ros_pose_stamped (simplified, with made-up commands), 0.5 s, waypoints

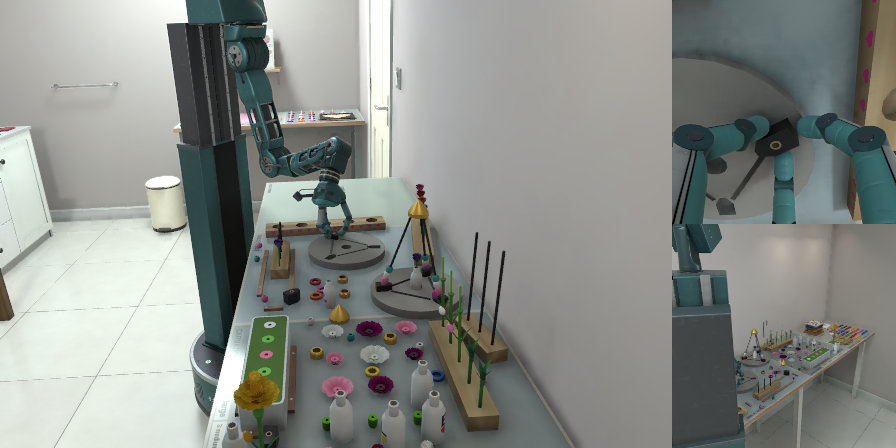R 430 -88 38, 4 6 -100, 1 100 6, 31, tips 0 -24 152, 20 11 152, -21 12 153. Base. Camera 1216 -1281 620, -51 78 -36, 85 53 -3
pose: {position: {x: 0.4300, y: -0.0884, z: 0.0378}, orientation: {x: 0.005, y: 0.999, z: 0.032, w: 0.019}}
gripper: {position: 0.0309}
thumb: {thumb_x: 0.0000, thumb_y: -0.0238, thumb_z: 0.1515}
index: {index_x: 0.0196, index_y: 0.0113, index_z: 0.1522}
middle: {middle_x: -0.0215, middle_y: 0.0124, middle_z: 0.1532}
base: {forward: 0.0000, left: 0.0000, turn_left: 0.000}

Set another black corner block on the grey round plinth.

pose: {position: {x: 0.4300, y: -0.0883, z: 0.0479}, orientation: {x: 0.005, y: 0.999, z: 0.032, w: 0.019}}
gripper: {position: 0.0355}
thumb: {thumb_x: 0.0000, thumb_y: -0.0261, thumb_z: 0.1524}
index: {index_x: 0.0218, index_y: 0.0124, index_z: 0.1522}
middle: {middle_x: -0.0229, middle_y: 0.0137, middle_z: 0.1524}
